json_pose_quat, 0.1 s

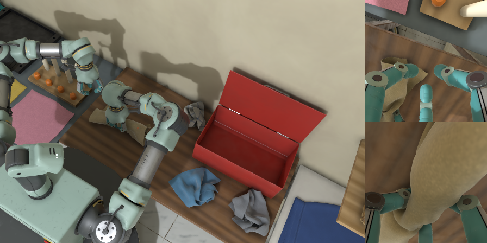R 436 53 41, 0 0 -100, -100 -10 0, 7, tips 0 -18 144, 8 4 143, -6 2 143. L 488 227 115, 0 0 -100, 65 76 0, 26, tips 0 21 147, 18 -10 147, -19 -10 147. Base. Camera -85 -412 1232, 49 18 -85, 49 -87 10
{"right": {"position": [0.436, 0.053, 0.041], "rotation": [0.001, 0.740, -0.672, 0.001], "gripper": 0.007, "thumb": [0.000, -0.018, 0.144], "index": [0.008, 0.004, 0.143], "middle": [-0.006, 0.002, 0.143]}, "left": {"position": [0.488, 0.227, 0.115], "rotation": [0.001, -0.346, -0.938, -0.001], "gripper": 0.026, "thumb": [0.000, 0.021, 0.147], "index": [0.018, -0.010, 0.147], "middle": [-0.019, -0.010, 0.147]}, "base": [0.000, 0.000, 0.000]}

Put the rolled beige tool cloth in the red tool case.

{"right": {"position": [0.437, 0.053, 0.050], "gripper": 0.002, "thumb": [0.000, -0.007, 0.138], "index": [-0.007, -0.004, 0.133], "middle": [0.010, -0.006, 0.132]}, "left": {"rotation": [0.001, -0.346, -0.938, -0.002], "index": [0.019, -0.010, 0.147], "middle": [-0.019, -0.011, 0.147]}}
